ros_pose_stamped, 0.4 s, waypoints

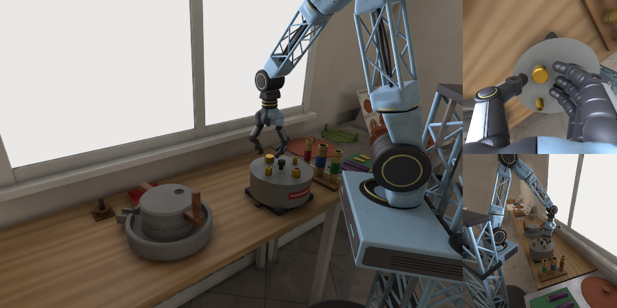R 431 -278 185, -7 0 -100, -100 -2 7, 54, tips 0 -36 176, 30 32 178, 0 42 178, -30 32 177. Camera 362 797 657, 19 -89 -42, -98 -21 2
pose: {position: {x: 0.4310, y: -0.2781, z: 0.1848}, orientation: {x: 0.714, y: -0.699, z: -0.025, w: 0.023}}
gripper: {position: 0.0542}
thumb: {thumb_x: 0.0000, thumb_y: -0.0357, thumb_z: 0.1759}
index: {index_x: 0.0303, index_y: 0.0319, index_z: 0.1775}
middle: {middle_x: 0.0000, middle_y: 0.0418, middle_z: 0.1785}
ring: {ring_x: -0.0303, ring_y: 0.0320, ring_z: 0.1775}

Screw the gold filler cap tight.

pose: {position: {x: 0.4304, y: -0.2772, z: 0.1850}, orientation: {x: 0.923, y: -0.383, z: -0.014, w: 0.030}}
gripper: {position: 0.0515}
thumb: {thumb_x: 0.0000, thumb_y: -0.0367, thumb_z: 0.1758}
index: {index_x: 0.0303, index_y: 0.0343, index_z: 0.1777}
middle: {middle_x: 0.0000, middle_y: 0.0385, middle_z: 0.1785}
ring: {ring_x: -0.0303, ring_y: 0.0344, ring_z: 0.1777}
